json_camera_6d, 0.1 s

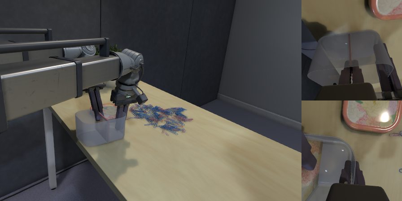R -108 88 786, -21 86 46, 79 -13 60, 3. L -167 53 743, 26 95 -19, 83 -12 55, 3. Camera 376, 8 -94 -34
{"right": {"position": [-0.108, 0.088, 0.786], "rotation": [-0.575, -0.491, 0.655, 0.792, -0.133, 0.596], "gripper": 0.003}, "left": {"position": [-0.167, 0.053, 0.743], "rotation": [-0.493, 0.299, 0.817, 0.829, -0.124, 0.546], "gripper": 0.003}}

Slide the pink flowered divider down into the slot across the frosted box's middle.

{"right": {"position": [-0.109, 0.088, 0.786], "rotation": [-0.570, -0.492, 0.658, 0.798, -0.141, 0.585], "gripper": 0.022}, "left": {"position": [-0.167, 0.053, 0.743], "rotation": [-0.493, 0.299, 0.817, 0.829, -0.124, 0.546], "gripper": 0.024}}
